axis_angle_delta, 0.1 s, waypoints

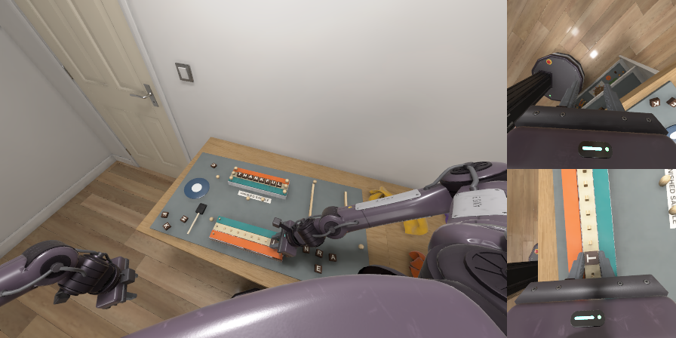R 323 -153 862, 24 40 -88, 86 -51 0, 26. L 293 336 910, -1 1 -100, 99 10 -1, 47. Base. Head -14 50. Camera 129 -18 1576, 62 -16 -77, -25 -97 0

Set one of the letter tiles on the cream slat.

right position: 0.0 0.0 0.0; rotation: -0.85 0.50 0.19 0.1; gripper: 3.1
left position: 0.0 0.0 0.0; rotation: -0.29 -0.34 0.89 0.7
base: 0.0 0.0 0.1
head: 0.6 0.0
